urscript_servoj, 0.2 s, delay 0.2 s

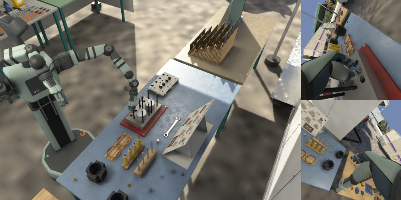R joints 157 0 65 77 73 -35 -14, 475 9 556, 0 0 -100, 100 0 0, 81, tips 13 -10 103, 18 89 104, 3 90 105, -11 90 102. L joints 107 74 29 80 8 -33 -131, 455 454 83, 20 5 -98, -49 87 -5, 11, tips 13 -27 104, 20 -50 105, 5 -50 105, -9 -34 52. Torso joints 799. Base. Camera 1397 -194 1428, -51 44 -74, 67 74 -1
servoj([2.7447, -0.0002, 1.1362, 1.3439, 1.2726, -0.6093, -0.2515]) # right
rq_move(0) # right
set_thumb([0.013, -0.010, 0.103]) # right
set_index([0.018, 0.089, 0.104]) # right
set_middle([0.003, 0.090, 0.105]) # right
set_ring([-0.011, 0.090, 0.102]) # right
servoj([1.8700, 1.2949, 0.5051, 1.4036, 0.1412, -0.5782, -2.2812]) # left
rq_move(220) # left
set_thumb([0.013, -0.027, 0.104]) # left
set_index([0.020, -0.050, 0.105]) # left
set_middle([0.005, -0.050, 0.105]) # left
set_ring([-0.009, -0.034, 0.052]) # left
set_torso([0.799])
set_base([0.000, 0.000, 0.0000])

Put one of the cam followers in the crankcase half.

servoj([1.9843, 1.3273, 0.4750, 1.4435, 0.2340, -0.5747, -2.3122]) # left
rq_move(255) # left
set_thumb([0.014, -0.036, 0.101]) # left
set_index([0.019, -0.046, 0.104]) # left
set_middle([0.005, -0.045, 0.103]) # left
set_ring([-0.009, -0.034, 0.050]) # left
set_base([0.000, 0.000, -0.0005])
